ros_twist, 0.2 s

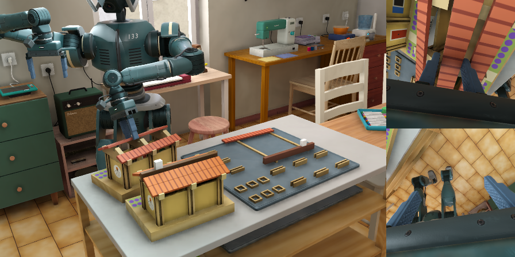R 350 -225 355, 0 0 -100, 0 -100 0, 110. L 535 96 174, 29 29 -91, -66 -63 -41, 37. Base. Camera 1804 352 718, -93 -3 -38, -2 100 -4

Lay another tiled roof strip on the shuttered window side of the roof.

right_twist: {linear: {x: 0.000, y: 0.000, z: 0.000}, angular: {x: 0.00, y: 0.00, z: 0.00}}
right_gripper: {position: 0.110}
left_twist: {linear: {x: -0.044, y: -0.010, z: 0.105}, angular: {x: -0.01, y: 0.02, z: 0.00}}
left_gripper: {position: 0.037}
cmd_vel: {linear: {x: 0.000, y: 0.000}, angular: {z: 0.00}}
